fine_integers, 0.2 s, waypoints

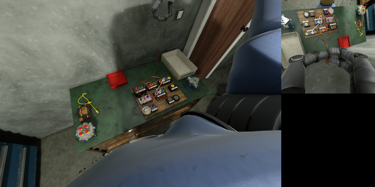R 832 -494 1367, -15 29 -94, 28 93 24, 0, tips 0 -10 159, 15 10 159, -15 13 160. Base. Head -24 58. Camera 121 -37 1743, 48 -21 -85, -40 -92 0
83233,-49378,136749,-3804,-28976,-4058,0,0,-1031,15938,1517,1001,15931,-1517,1341,16008,0,0,0,-4114,10124

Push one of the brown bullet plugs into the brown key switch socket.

83813,-53028,136209,-5228,-28562,-3866,0,0,-605,15637,1517,861,15829,-1517,924,15878,4,6,-1,-4117,10124
